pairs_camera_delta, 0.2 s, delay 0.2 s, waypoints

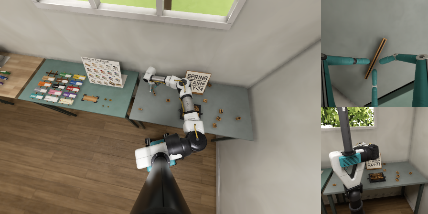R -85 -210 1247, 0 37 93, -97 24 -9, 30, tips 0 -22 168, 18 11 167, -18 11 167. Base. Camera 1123, 0 -36 -93

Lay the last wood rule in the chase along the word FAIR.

position x=-10 y=-6 z=+7 rotation rx=+0.4 ry=-2.5 rz=-4.9 grip=-1 thumb thumb_x=+0 thumb_y=+1 thumb_z=+0 index index_x=+1 index_y=+0 index_z=+0 middle middle_x=-1 middle_y=+0 middle_z=-1 | base forward=+0 left=+0 turn_left=+0.0
